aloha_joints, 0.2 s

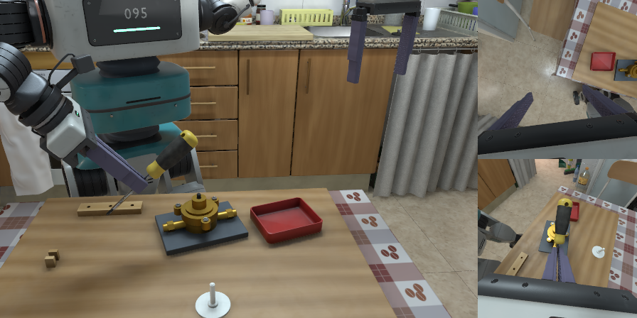R joints 94 59 -98 114 -67 54 -36, 424 -107 152, 4 61 -79, 99 -11 -3, 5. L joints -30 126 34 88 120 -90 18, 451 410 283, 0 0 -100, 0 -100 0, 128. Torso joints 311. Base. Camera 1007 -245 484, -77 45 -45, 50 87 0
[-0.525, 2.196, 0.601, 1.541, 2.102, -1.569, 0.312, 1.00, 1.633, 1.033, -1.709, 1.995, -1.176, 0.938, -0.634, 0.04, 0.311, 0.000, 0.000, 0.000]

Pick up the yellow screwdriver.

[-0.524, 2.195, 0.600, 1.543, 2.101, -1.568, 0.312, 1.00, 1.540, 0.994, -1.627, 1.937, -1.037, 0.866, -0.827, 0.00, 0.311, 0.000, 0.000, 0.000]
